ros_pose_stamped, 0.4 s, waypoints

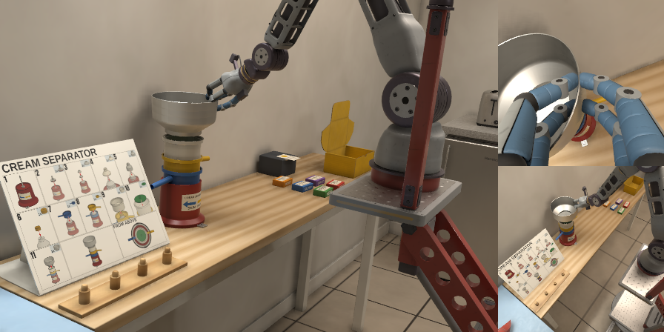R 782 -83 358, 78 -12 -61, -30 -93 -20, 0, tips 18 -9 145, 18 4 145, -18 6 145, -18 -7 146. Base. Camera -212 1382 624, 49 -84 -25, -85 -52 8
pose: {position: {x: 0.7820, y: -0.0834, z: 0.3577}, orientation: {x: -0.880, y: 0.180, z: -0.439, w: 0.023}}
gripper: {position: 0.0000}
thumb: {thumb_x: 0.0183, thumb_y: -0.0088, thumb_z: 0.1455}
index: {index_x: 0.0184, index_y: 0.0035, index_z: 0.1451}
middle: {middle_x: -0.0184, middle_y: 0.0056, middle_z: 0.1450}
ring: {ring_x: -0.0184, ring_y: -0.0068, ring_z: 0.1455}
base: {forward: 0.0000, left: 0.0000, turn_left: 0.000}

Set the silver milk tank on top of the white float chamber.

pose: {position: {x: 0.7811, y: -0.0841, z: 0.3375}, orientation: {x: -0.878, y: 0.188, z: -0.438, w: 0.032}}
thumb: {thumb_x: 0.0189, thumb_y: 0.0171, thumb_z: 0.1296}
index: {index_x: 0.0184, index_y: -0.0275, index_z: 0.1241}
middle: {middle_x: -0.0184, middle_y: -0.0263, middle_z: 0.1235}
ring: {ring_x: -0.0184, ring_y: 0.0252, ring_z: 0.1244}
base: {forward: 0.0000, left: -0.0001, turn_left: 0.000}
